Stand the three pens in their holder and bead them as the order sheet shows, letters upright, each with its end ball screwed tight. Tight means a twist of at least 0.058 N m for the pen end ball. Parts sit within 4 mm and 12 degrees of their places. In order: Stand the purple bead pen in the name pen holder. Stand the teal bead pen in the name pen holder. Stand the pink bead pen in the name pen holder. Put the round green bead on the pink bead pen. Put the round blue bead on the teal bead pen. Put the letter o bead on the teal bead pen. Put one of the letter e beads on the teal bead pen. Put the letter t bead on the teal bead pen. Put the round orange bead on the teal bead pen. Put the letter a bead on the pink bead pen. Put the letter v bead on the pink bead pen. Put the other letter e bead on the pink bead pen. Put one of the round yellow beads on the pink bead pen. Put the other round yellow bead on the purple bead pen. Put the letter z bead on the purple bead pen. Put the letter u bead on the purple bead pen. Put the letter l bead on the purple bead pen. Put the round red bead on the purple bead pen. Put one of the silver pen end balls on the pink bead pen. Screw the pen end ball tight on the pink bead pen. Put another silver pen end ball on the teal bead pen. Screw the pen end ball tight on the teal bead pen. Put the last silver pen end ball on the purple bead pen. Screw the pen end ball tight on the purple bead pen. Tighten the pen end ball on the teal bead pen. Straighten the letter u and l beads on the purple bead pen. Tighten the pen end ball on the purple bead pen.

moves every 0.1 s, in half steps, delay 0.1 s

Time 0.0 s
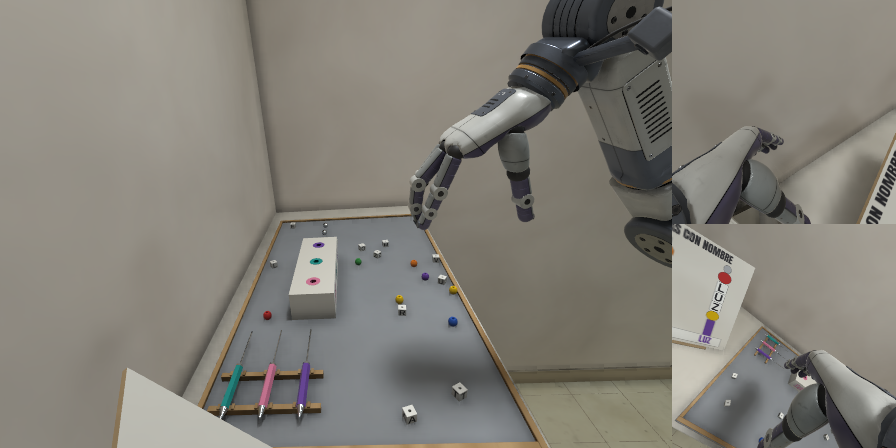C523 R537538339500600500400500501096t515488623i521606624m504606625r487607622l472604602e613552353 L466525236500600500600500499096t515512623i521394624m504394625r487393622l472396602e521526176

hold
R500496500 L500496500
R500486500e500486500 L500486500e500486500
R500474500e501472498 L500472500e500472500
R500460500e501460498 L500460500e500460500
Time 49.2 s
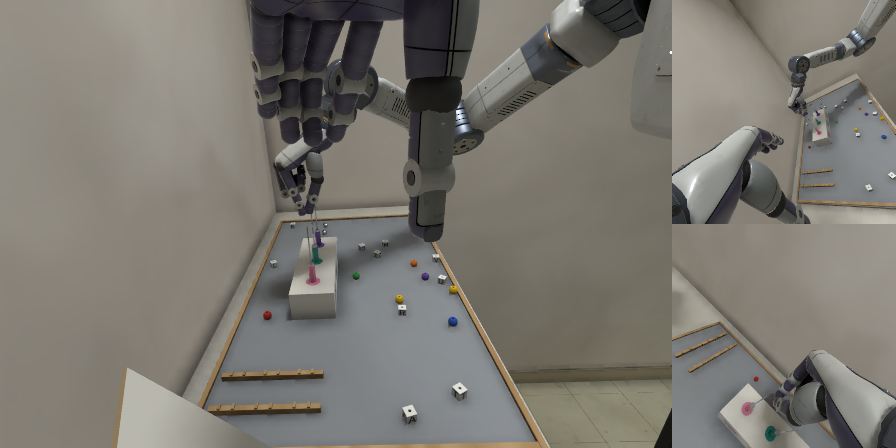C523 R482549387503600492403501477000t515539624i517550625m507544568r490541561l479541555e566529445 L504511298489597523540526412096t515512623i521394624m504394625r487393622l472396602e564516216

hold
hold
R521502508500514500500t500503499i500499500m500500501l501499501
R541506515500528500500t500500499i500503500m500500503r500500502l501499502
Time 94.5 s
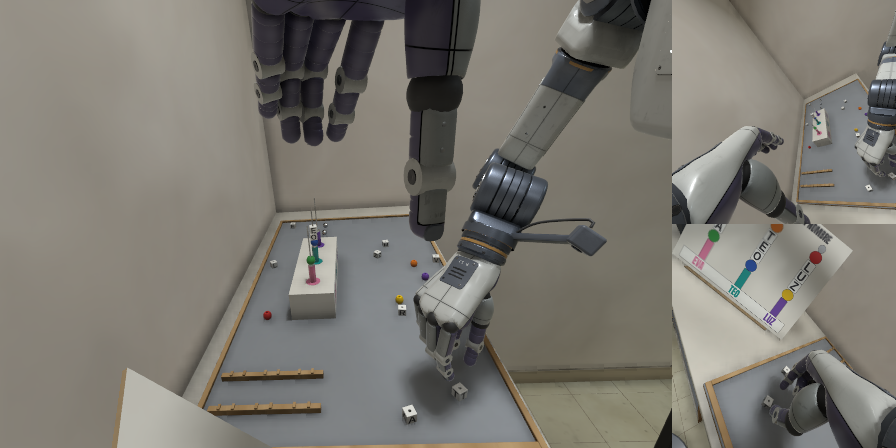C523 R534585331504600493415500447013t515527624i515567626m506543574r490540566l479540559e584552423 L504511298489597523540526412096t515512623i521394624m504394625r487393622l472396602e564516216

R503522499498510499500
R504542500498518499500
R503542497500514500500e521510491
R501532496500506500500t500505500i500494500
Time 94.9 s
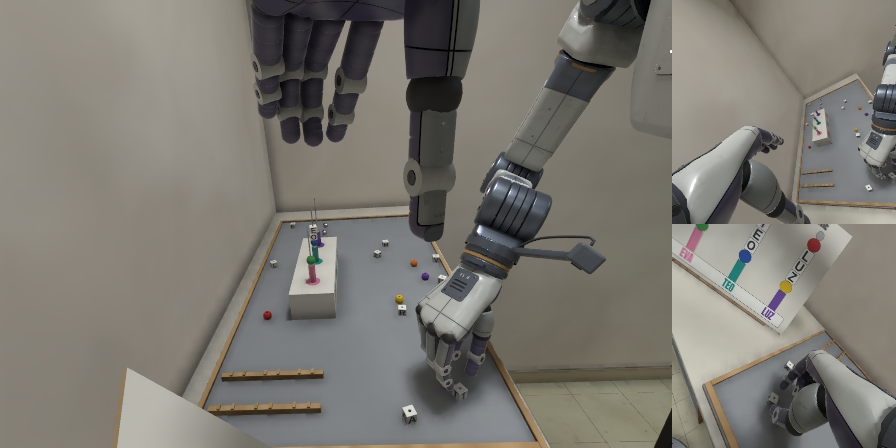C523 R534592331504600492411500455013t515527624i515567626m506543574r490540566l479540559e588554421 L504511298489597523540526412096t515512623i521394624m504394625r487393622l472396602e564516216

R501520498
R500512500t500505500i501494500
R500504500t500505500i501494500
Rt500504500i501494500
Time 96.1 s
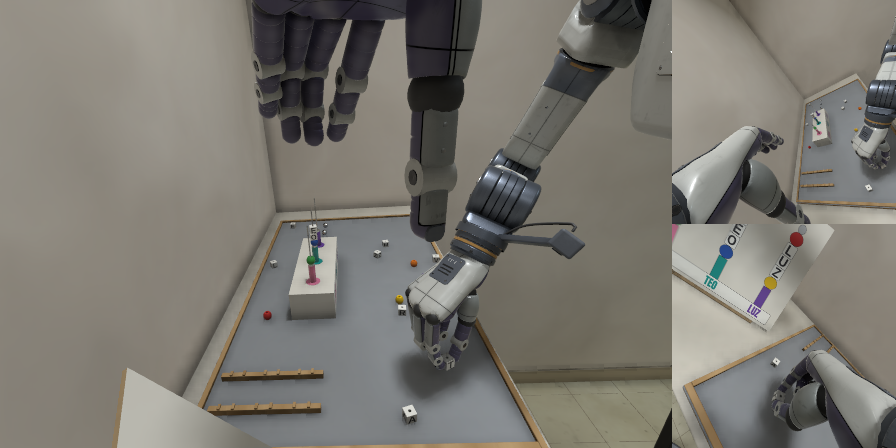C523 R528584340503600492408500461002t515534624i516558626m506544569r490540561l479540556e587552426 L504511298489597523540526412096t515512623i521394624m504394625r487393622l472396602e564516216

R451450576500516500500
R452450574500516500500m500500497r500501497l500500498e480470544
R452450574501516498500
R452450574501516498500m500500497r500501498l500501498
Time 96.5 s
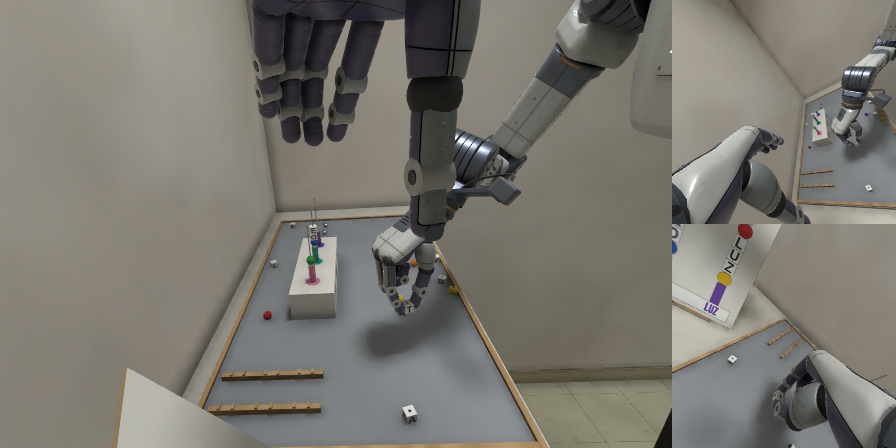C523 R518573356503600491404500473002t515534624i516558626m506544566r490541558l478540553e583545436 L504511298489597523540526412096t515512623i521394624m504394625r487393622l472396602e564516216

R451450576502516501500
R453450574502516501500m500501497r500501498l500501498
R453450574500516500500
R452450574500516500500
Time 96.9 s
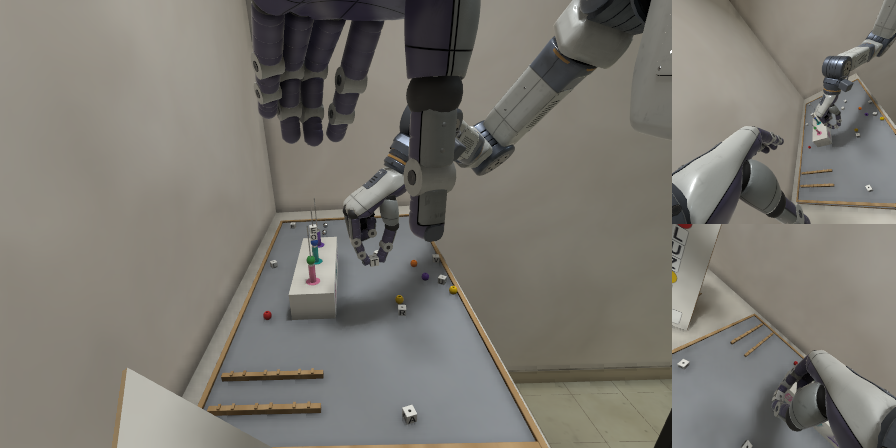C523 R507562372502600491401500485002t515534624i516558626m506545563r490542556l478541551e580539444 L504511298489597523540526412096t515512623i521394624m504394625r487393622l472396602e564516216

R451454576500516500500r500502499
R448458579500514500500
R448462579500512500500
R447470581502512501500
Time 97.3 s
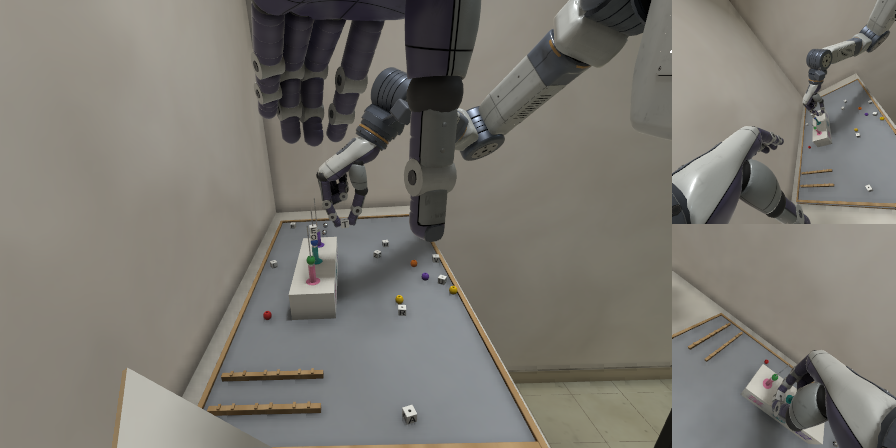C523 R496553389501600490400500495002t515534624i516558626m506545563r490543556l478541551e577532450 L504511298489597523540526412096t515512623i521394624m504394625r487393622l472396602e564516216

R449480581502510501500
R454488573500508500500
R465496555
R479498533
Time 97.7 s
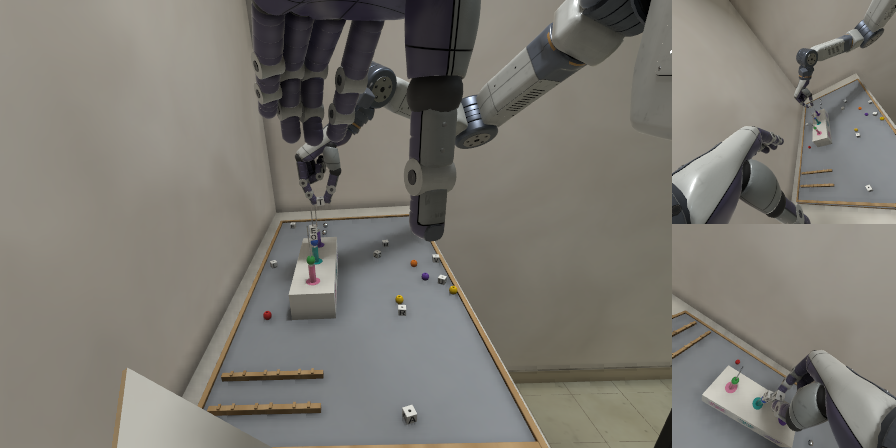C523 R487550404500600491400501501002t515534624i516558626m506545563r490543555l478541551e577527454 L504511298489597523540526412096t515512623i521394624m504394625r487393622l472396602e564516216

hold
hold
hold
hold
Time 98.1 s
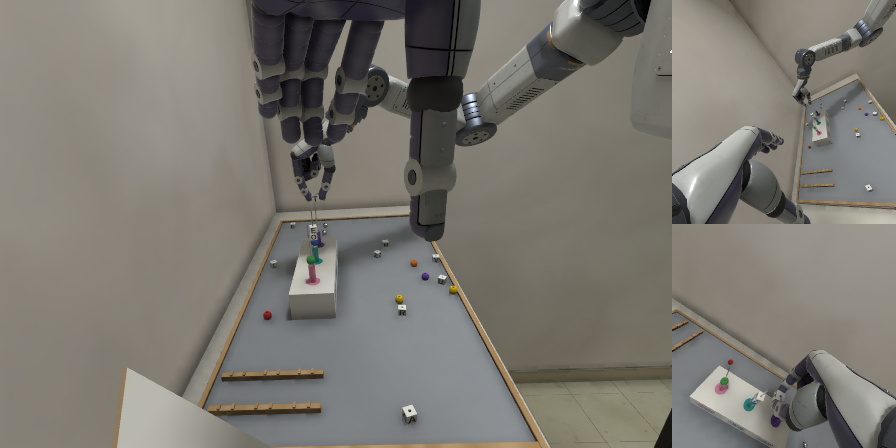C523 R486550406500600491400500501002t515534624i516558626m506545563r490543555l478541551e577526454 L504511298489597523540526412096t515512623i521394624m504394625r487393622l472396602e564516216

hold
R493502489502488501500
R488504481502478501500
R488510481500478500500
R490516486500484500500
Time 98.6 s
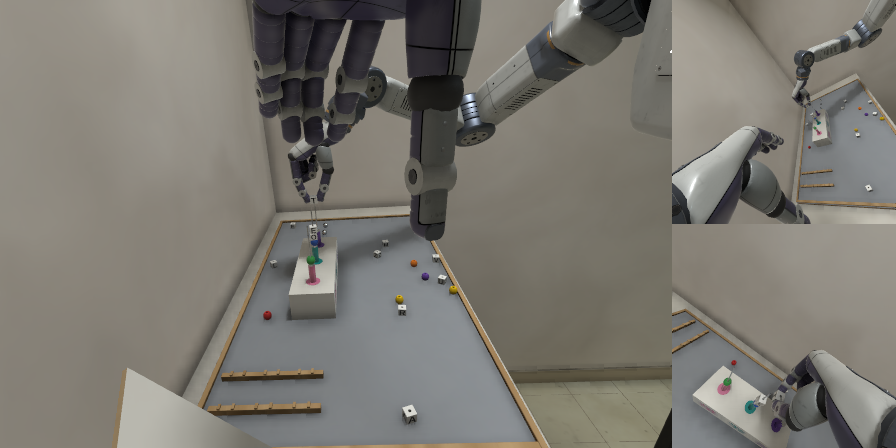C523 R484550403501600492400500491002t515534624i516558626m506545563r490543555l478541551e575526453 L504511298489597523540526412096t515512623i521394624m504394625r487393622l472396602e564516216

R495514492499490502500
R498512499
R502510501
R502508501
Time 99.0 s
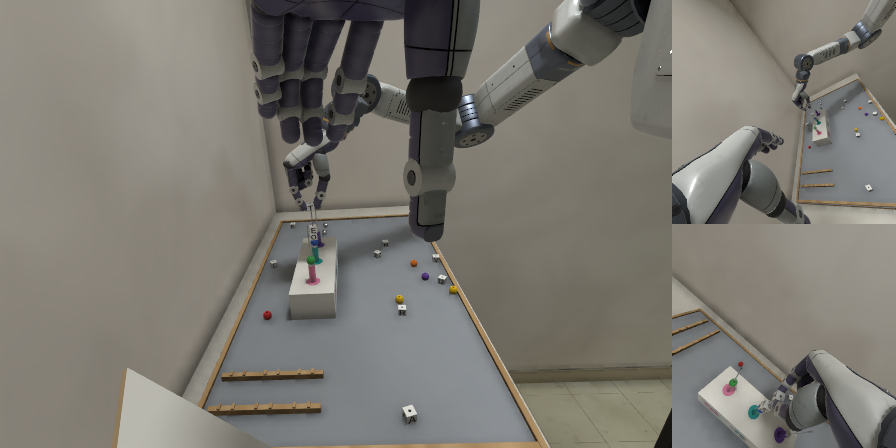C523 R483553402501600491401499485002t515534624i516558626m506545563r490543555l478541551e575527452 L504511298489597523540526412096t515512623i521394624m504394625r487393622l472396602e564516216

hold
hold
hold
R500518500
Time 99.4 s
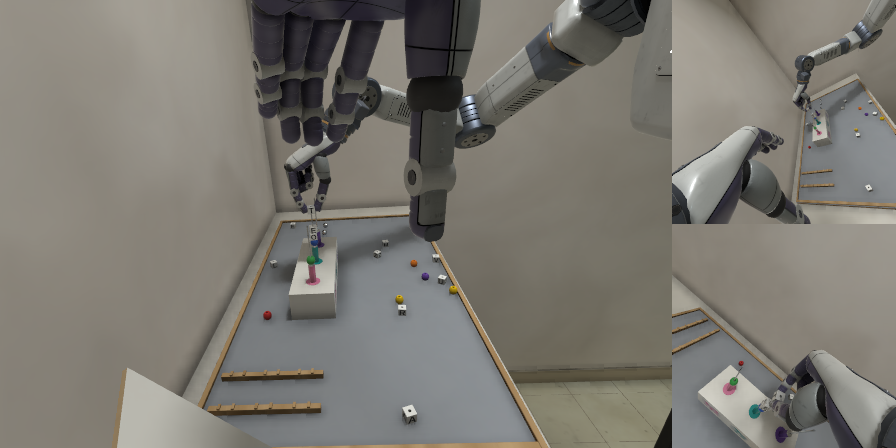C523 R483554402501600491401499485002t515534624i516558626m506545563r490543555l478541551e575527452 L504511298489597523540526412096t515512623i521394624m504394625r487393622l472396602e564516216

R500534500
R500534500
R500524500t501509498i501491497
R500514500t500503499i500497499
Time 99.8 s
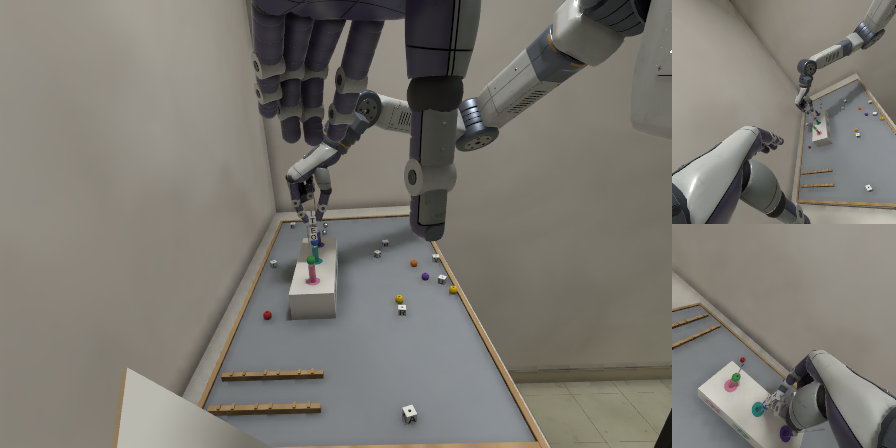C523 R483560402501600491401499485003t515534624i516558626m506545563r490543555l478541551e577529452 L504511298489597523540526412096t515512623i521394624m504394625r487393622l472396602e564516216

R500506500t500499500i500501500
Rt500497500i500503500
Rt500495500i499505500
Rt500493500i499508500m500499505r500498504l500500503
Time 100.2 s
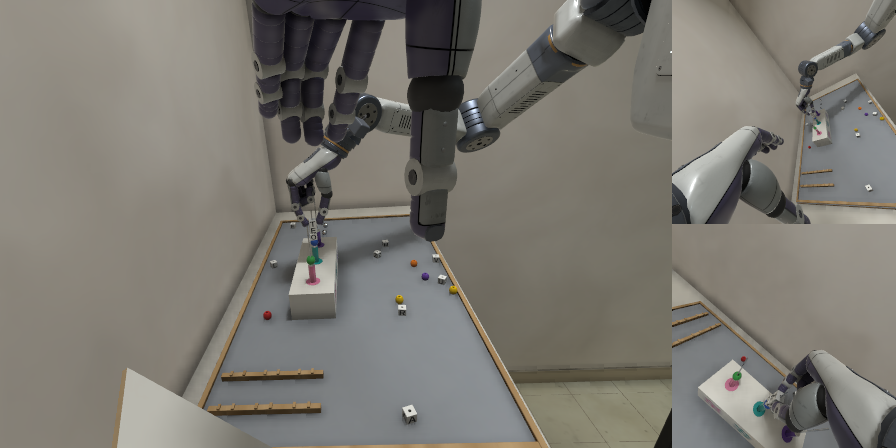C523 R483561402501600491401499485007t515531624i516561626m506545563r490543555l478541551e577529452 L504511298489597523540526412096t515512623i521394624m504394625r487393622l472396602e564516216

Rt500497500i499506500m500499504l500499503
Rm500499507r500498507l501498506
R500496500m500500504r500499504l500499503
R500470500m500501504l500500502
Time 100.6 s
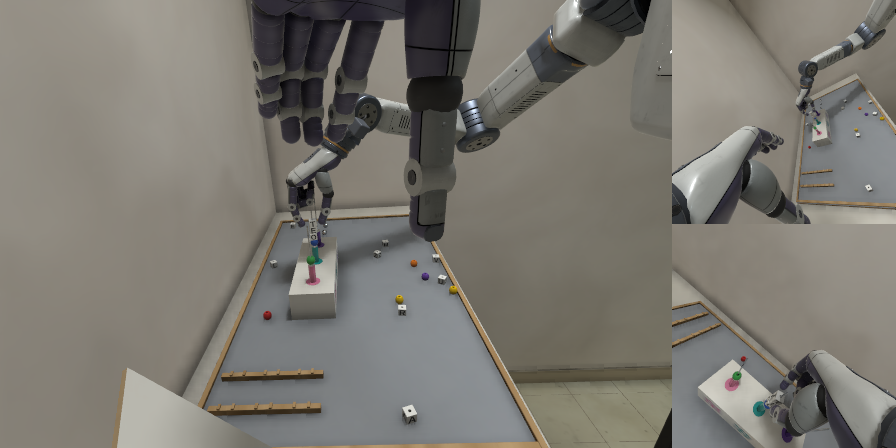C523 R483561402501600491401499485013t515527624i515567626m507543570r490541562l478540556e577529452 L504511298489597523540526412096t515512623i521394624m504394625r487393622l472396602e564516216

R504440501i500499500m500501503r500500502l500500502
R523422506e495464526
R547422511501498498500m500500502r500500502
R572454520501496498500r500500502l501500501
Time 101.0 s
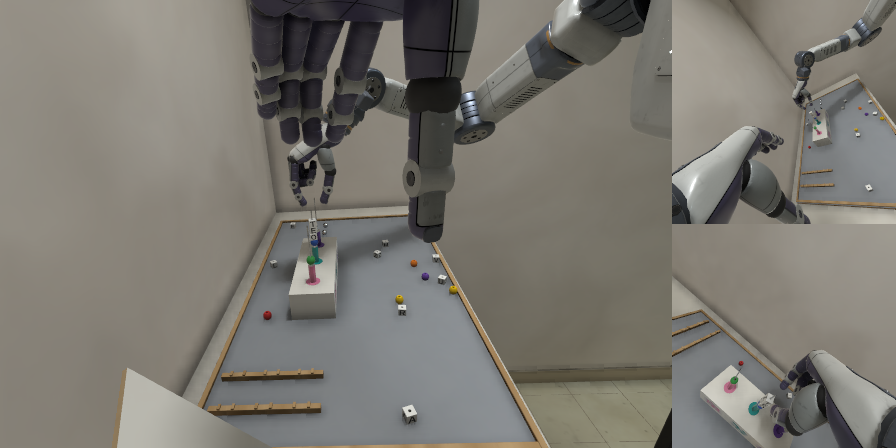C523 R488546403501600492401500485013t515527624i515567626m507544572r490541564l478540558e577523457 L504511298489597523540526412096t515512623i521394624m504394625r487393622l472396602e564516216

R587502524498494499500m500500502l501500501
R590542522
R582564520498496499500l500500501
R574576519501496498500
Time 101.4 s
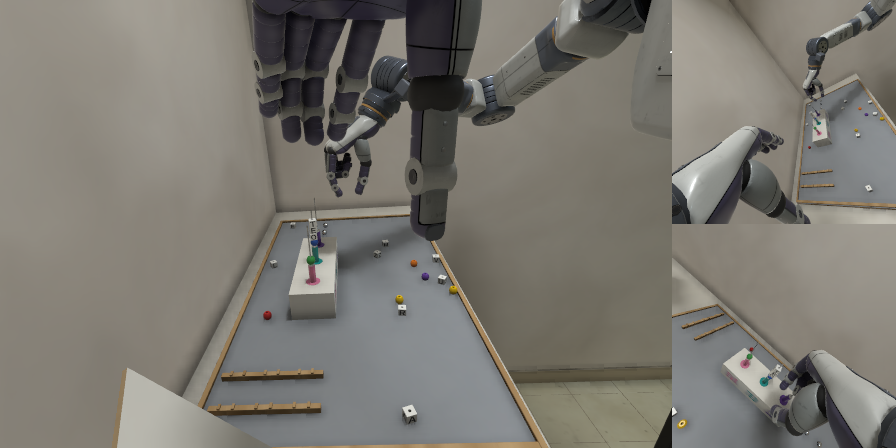C523 R507552408501600491402499481013t515527624i515566626m507544574r490541566l479539559e596515467 L504511298489597523540526412096t515512623i521394624m504394625r487393622l472396602e564516216

R570578519501496498500
R572580518
R572578518500496500500
R572580520500496500500
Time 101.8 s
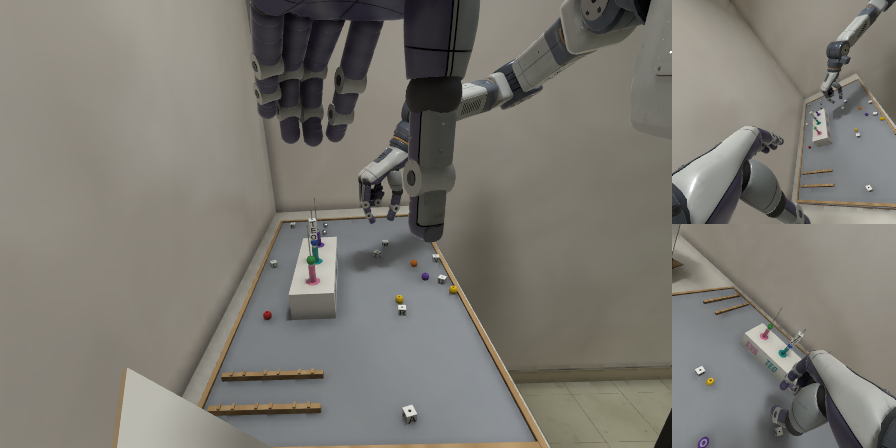C523 R522570412502600492402500478013t515527624i515566626m507544574r490541566l479539559e610507471 L504511298489597523540526412096t515512623i521394624m504394625r487393622l472396602e564516216

R568578519
R560568516500498500500
R547552511
R528530506500498500500
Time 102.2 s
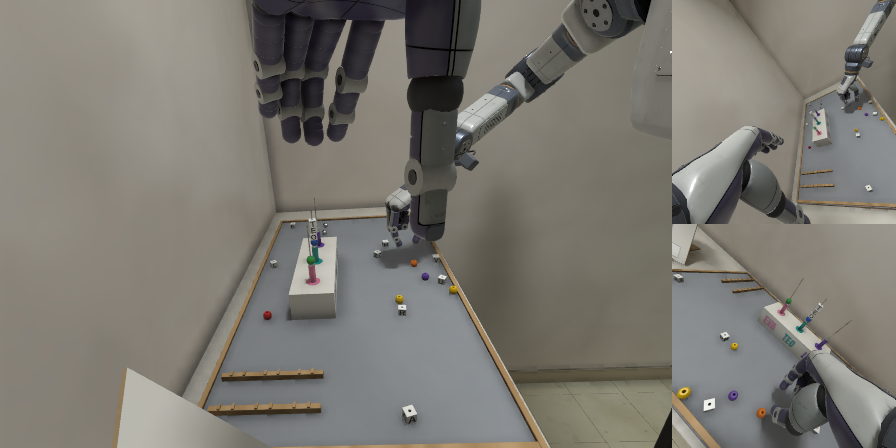C523 R535584415502600491403500477013t515527624i515566626m507544574r490541566l479539559e620505471 L504511298489597523540526412096t515512623i521394624m504394625r487393622l472396602e564516216

R509510503
hold
R500500500501500498500
hold
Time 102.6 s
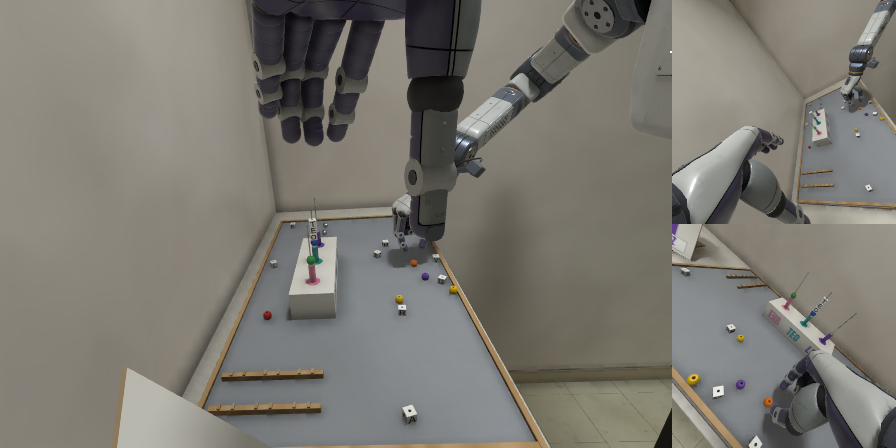C523 R536585416502600491403500476013t515527624i515566626m507544574r490541566l479539559e621505471 L504511298489597523540526412096t515512623i521394624m504394625r487393622l472396602e564516216

R500500500
hold
hold
R498522499
R499544497
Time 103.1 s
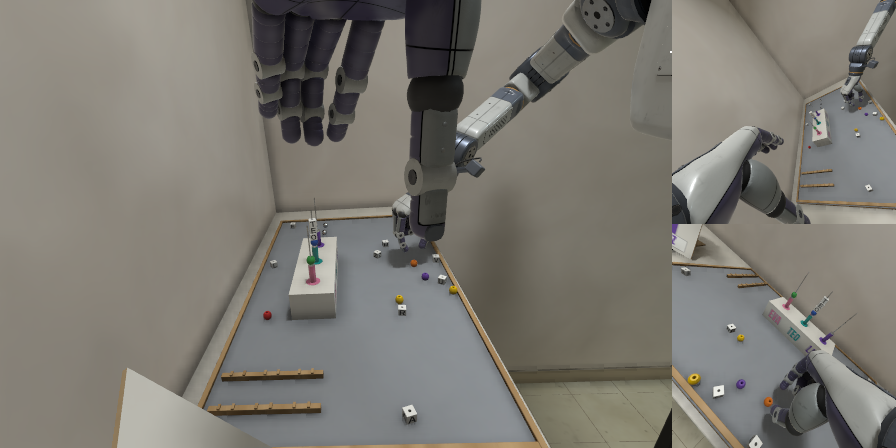C523 R536587416502600492403500476013t515527624i515566626m507544574r490541566l479539559e621506470 L504511298489597523540526412096t515512623i521394624m504394625r487393622l472396602e564516216

R501544496
R501532496t500505500i500494500
R501520498
R500510500t500505500i501493500
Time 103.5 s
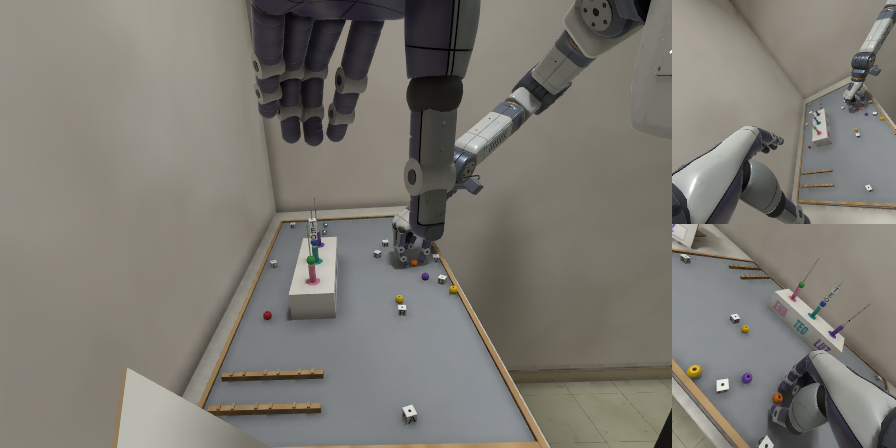C523 R537595415502600492403500476007t515531624i515562626m507544574r490541566l479539559e622513467 L504511298489597523540526412096t515512623i521394624m504394625r487393622l472396602e564516216

R500504500t500504500i501493500
Rt500502500i501493500
R502502501500500500500t501503499i501495498
R502504501t501508497i501492496m500499497r500500498l500500498
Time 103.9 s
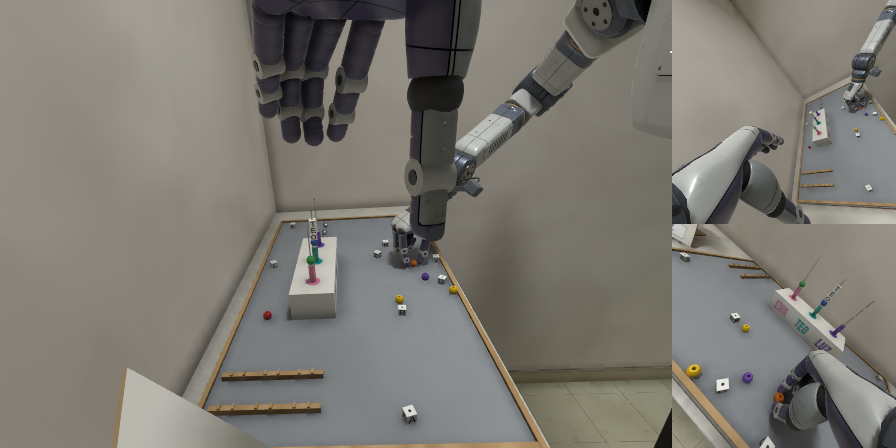C523 R536595415502600492403500476005t515532625i516559627m507544574r490541566l479539559e622513467 L504511298489597523540526412096t515512623i521394624m504394625r487393622l472396602e564516216

R500500500t501510497i501491496r500500497
R492476499t501511497i502490497m500500497l501500497
R480450497m500500497r500500497
R459436491m500500497r499500497l501501498
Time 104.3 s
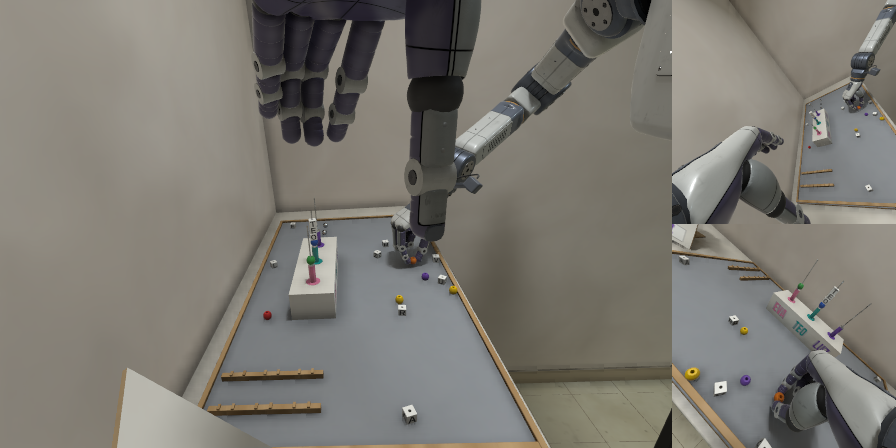C523 R535590415502600492403500476003t515533624i516558626m507544571r491541562l479540557e620510469 L504511298489597523540526412096t515512623i521394624m504394625r487393622l472396602e564516216

R438430484t502509498m500500497l500500498
R428428480m500500497r500500497l500500498
R430430483
R430428483t502510497i501491497m500500497r500501497l500501498
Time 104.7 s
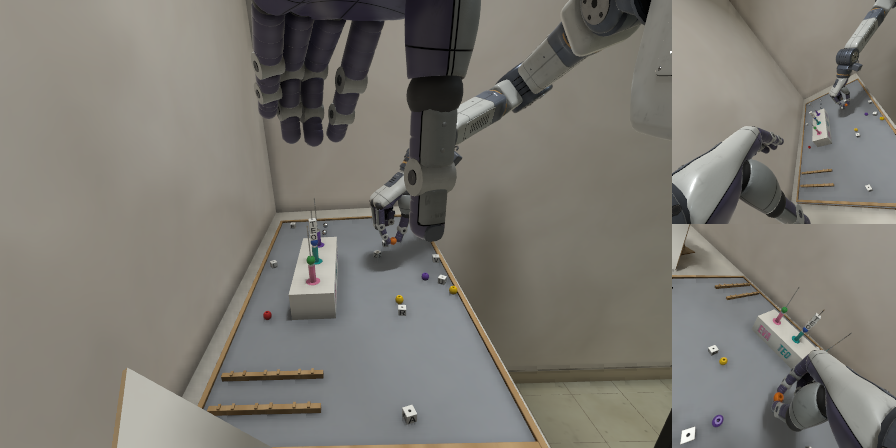C523 R520574411502600492403500476003t515533624i516558626m507544567r490541559l479540554e609511469 L504511298489597523540526412096t515512623i521394624m504394625r487393622l472396602e564516216

R430430481
R428430480m500500497r500501498l500501498
R428432482500502500500
R423434482
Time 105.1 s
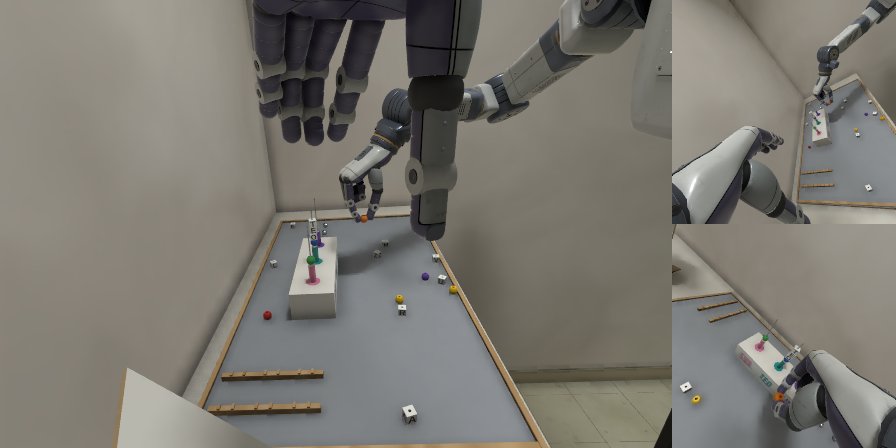C523 R505559407502600492403500477003t515533624i516558626m507544564r490542557l478541552e595518465 L504511298489597523540526412096t515512623i521394624m504394625r487393622l472396602e564516216

R421440484t502509497m500501499r499501499l500501499
R428458488
R439476492
R463488497
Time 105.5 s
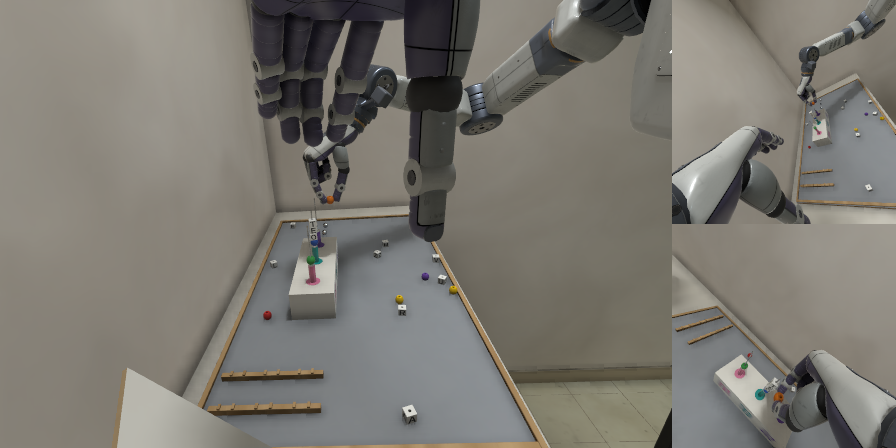C523 R489550404502600492403500477003t515533624i516558626m507545563r490542556l478542551e579522458 L504511298489597523540526412096t515512623i521394624m504394625r487393622l472396602e564516216

hold
hold
hold
hold
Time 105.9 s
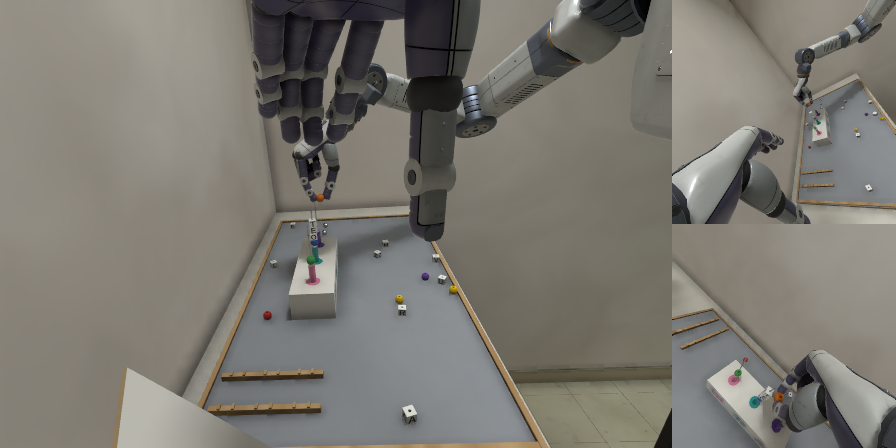C523 R488549404502600492403500477003t515533624i516558626m507545563r490542556l478542551e578522458 L504511298489597523540526412096t515512623i521394624m504394625r487393622l472396602e564516216

hold
R482508491
R468514484
R475516487
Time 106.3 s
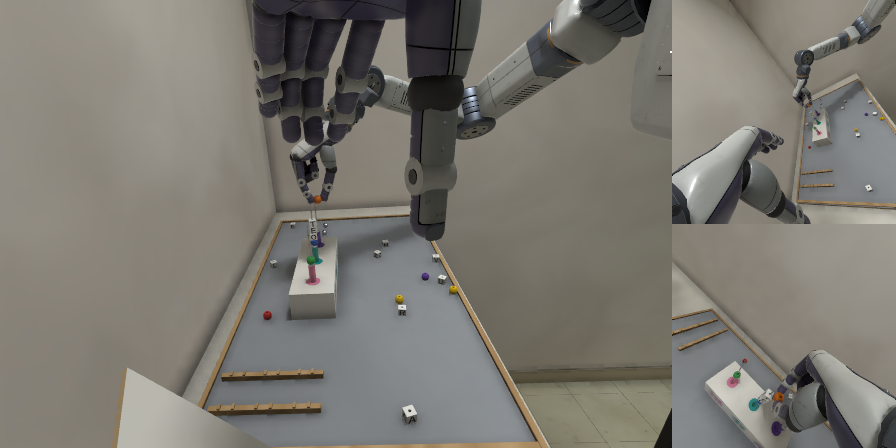C523 R484551403502600491403500477003t515533624i516558626m507545563r490542556l478542551e575524455 L504511298489597523540526412096t515512623i521394624m504394625r487393622l472396602e564516216

R491518495
R498514499
R502510501
R502508501
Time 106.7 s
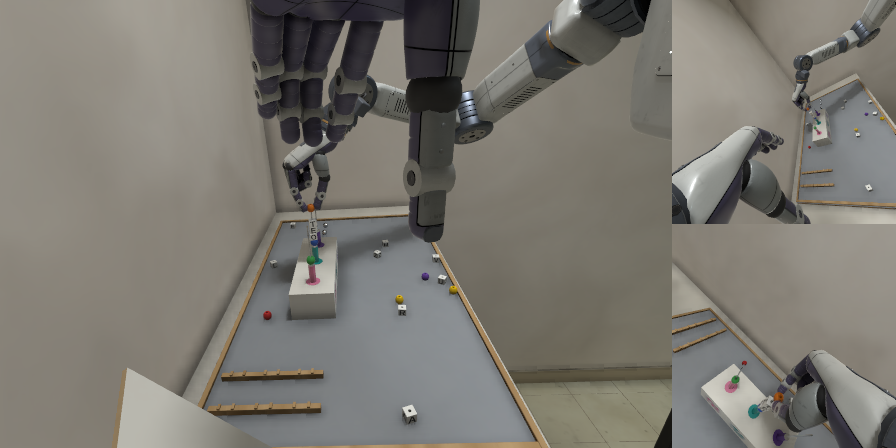C523 R483554402502600492403500477003t515533624i516558626m507545563r490542556l478542551e575525454 L504511298489597523540526412096t515512623i521394624m504394625r487393622l472396602e564516216

R500504500t503510498r500501500
hold
hold
hold
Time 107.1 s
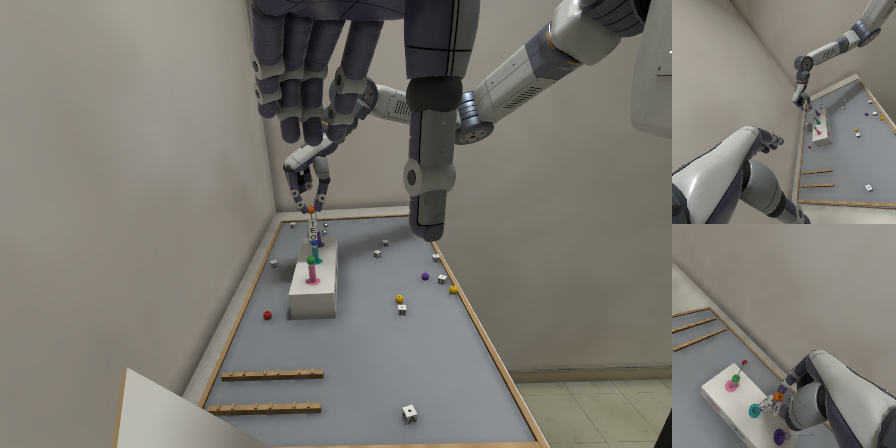C523 R483554402502600492403500477003t516533625i516558626m507545563r490543556l478542551e575525454 L504511298489597523540526412096t515512623i521394624m504394625r487393622l472396602e564516216

R500512500
R500522500t501507498i500493498
R500520500t500502499i500498499
R500510500t500499500i500501500
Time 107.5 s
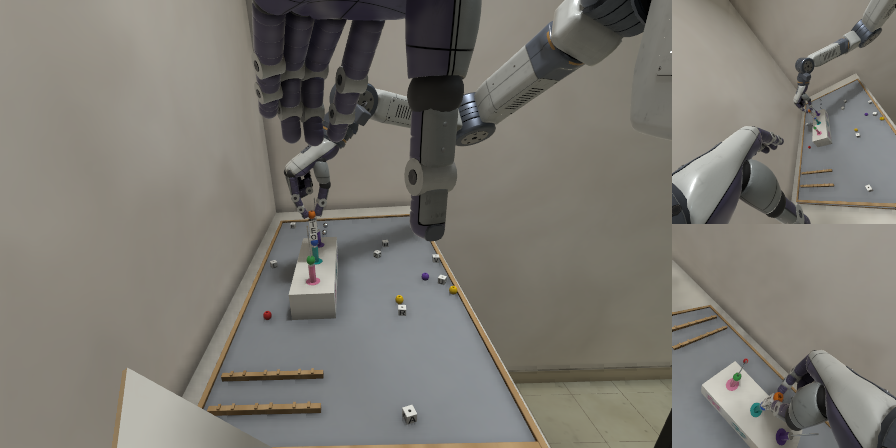C523 R483557402502600491403500477004t516533625i516558626m507545563r490543556l478542551e575526453 L504511298489597523540526412096t515512623i521394624m504394625r487393622l472396602e564516216

Rt500497500i500503500
Rt500495500i500505500
Rt500493500i500508500m500498503r500498503l501498502
Rt499497500i499506500m500499507r500499503l500499503
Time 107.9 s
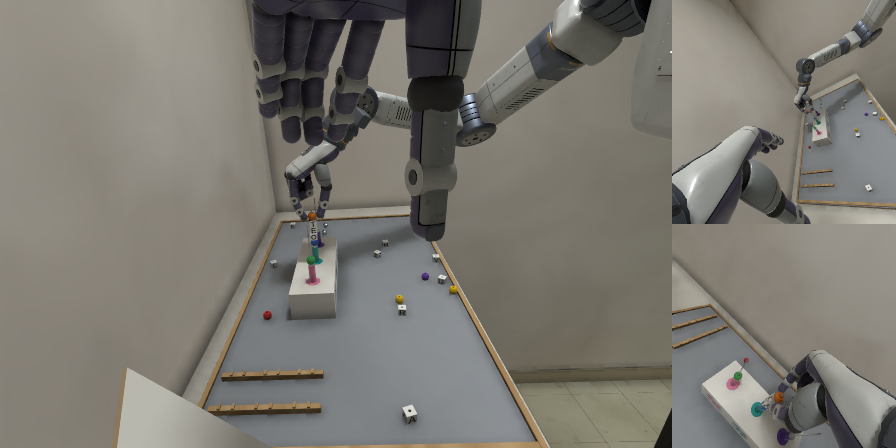C523 R483558402502600492403500477012t516528625i516564626m507544564r490543557l478542551e576526453 L504511298489597523540526412096t515512623i521394624m504394625r487393622l472396602e564516216

Ri499503500m500499505r500498507l501498505
R501494498m499500506r500500504l500499503
R507472494t500501500m499500505r500500504l501498503
R514452484r500500502l501499503
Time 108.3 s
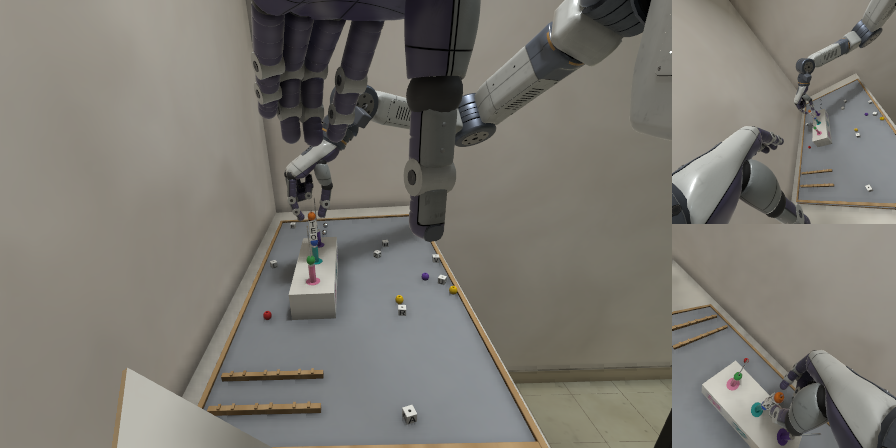C523 R484556401502600492403500477013t515527625i515567626m506543571r490541563l478539556e575526454 L504511298489597523540526412096t515512623i521394624m504394625r487393622l472396602e564516216

R537462456r500500502
R559488428500502500500m500501502r500500502
R562512412l500500501
R555526409500502500500m500500501r500499501
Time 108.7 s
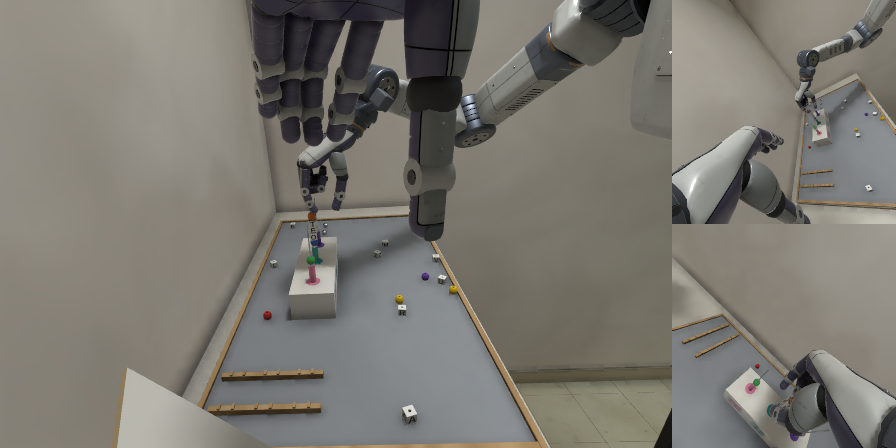C523 R494552388501600492402500478013t515527625i515567626m506544574r490541565l479539559e576529451 L504511298489597523540526412096t515512623i521394624m504394625r487393622l472396602e564516216

R545536408r500499501
R537544405498502499500
R531548405
R528550406500502500500
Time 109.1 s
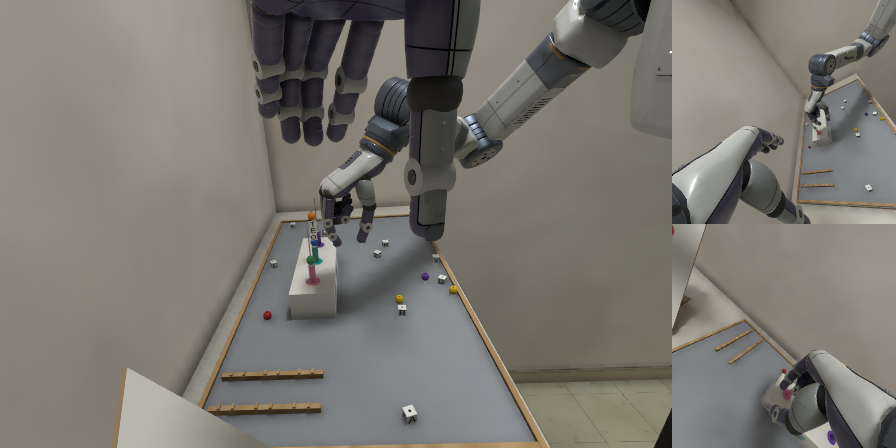C523 R503561368501600491402500480013t515527625i515567626m506543574r490540566l479539559e575539440 L504511298489597523540526412096t515512623i521394624m504394625r487393622l472396602e564516216

R528550406
R530552407500502500500
R528552406500502500500
R528552406500502500500
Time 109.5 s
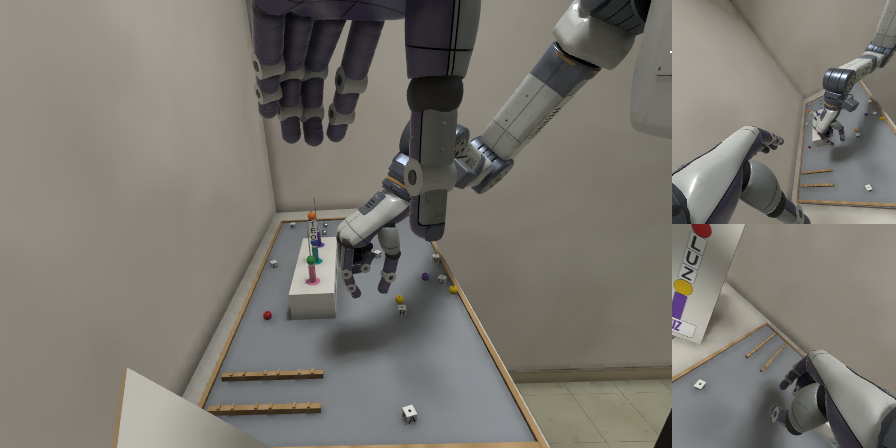C523 R509572347501600491402500481013t515527625i515567626m506543574r490540566l479539559e575549424 L504511298489597523540526412096t515512623i521394624m504394625r487393622l472396602e564516216

R528550406
R527548410500502500500e507524430
R525544420e505518440
R519534437
